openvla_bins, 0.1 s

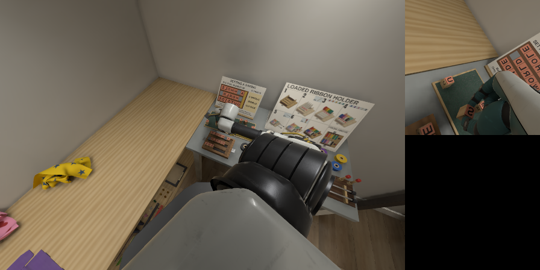R 95 -82 850, 0 56 83, -17 -82 55, 6, tips 15 32 124, 16 61 125, 7 44 64, -10 41 57, -22 40 52. Base. Head -44 55. Camera 737, 0 -57 -82

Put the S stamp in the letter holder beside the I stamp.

119 133 123 128 108 100 0 128 128 128 128 128 128 128 128 128 128 128 128 128 128 128 128 128 128 128 128
